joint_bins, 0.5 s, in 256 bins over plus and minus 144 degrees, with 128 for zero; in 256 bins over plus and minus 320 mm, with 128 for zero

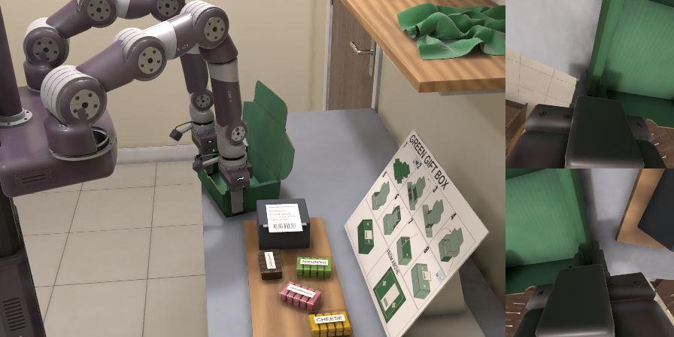R joints -13 70 -4 108 5 4 8, 426 -105 889, 2 1 -100, -2 -100 -1, 13. L joints -11 58 21 93 -1 8 11, 428 119 886, 1 0 -100, -2 -100 0, 13. Torso joints 868. Base. Camera -74 -1398 1768, 34 80 -49, 92 -40 -2

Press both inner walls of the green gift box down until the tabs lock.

128 129 128 127 128 128 128 0 128 129 128 127 128 128 128 0 128 128 128 128
